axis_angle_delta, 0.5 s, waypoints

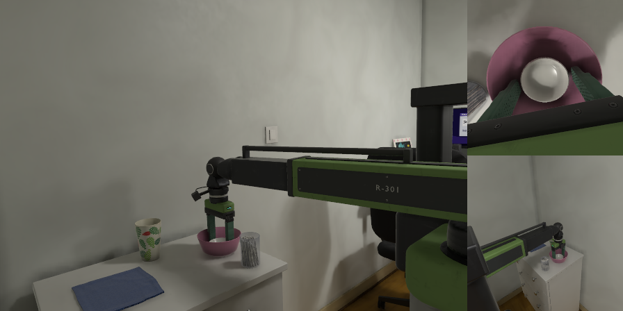R 146 -700 31, 0 0 -100, 0 -100 0, 89. Camera 722 121 426, -62 -78 -10, -78 62 -4

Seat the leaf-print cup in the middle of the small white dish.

position: 0.0 0.1 11.9; rotation: 0.43 0.89 0.16 0.1; gripper: 8.9
